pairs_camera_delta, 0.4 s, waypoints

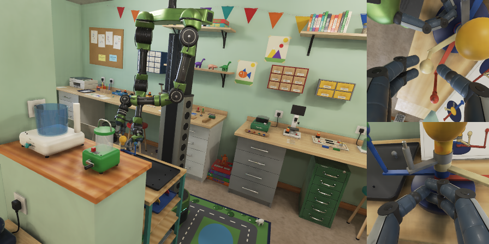R -375 188 1497, -34 57 -75, -94 -19 28, 0, tips 0 -5 144, 12 4 146, -12 3 144. L -441 85 1501, -16 89 42, -21 38 -90, 26, tips 0 22 145, 12 -21 147, -12 -21 146. Base. Camera 1443, 11 -95 -29

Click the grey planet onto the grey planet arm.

R: position x=-1 y=+3 z=+4 rotation rx=+0.6 ry=+0.2 rz=+0.0 grip=+1 thumb thumb_x=+0 thumb_y=+2 thumb_z=+0 index index_x=+0 index_y=+0 index_z=+0 middle middle_x=+0 middle_y=+2 middle_z=+2 | L: position x=+7 y=-25 z=-16 rotation rx=+0.2 ry=-1.2 rz=-0.4 thumb thumb_x=+0 thumb_y=+0 thumb_z=+1 index index_x=+0 index_y=-1 index_z=+0 middle middle_x=+0 middle_y=+0 middle_z=+0 | base forward=+0 left=+0 turn_left=+0.0
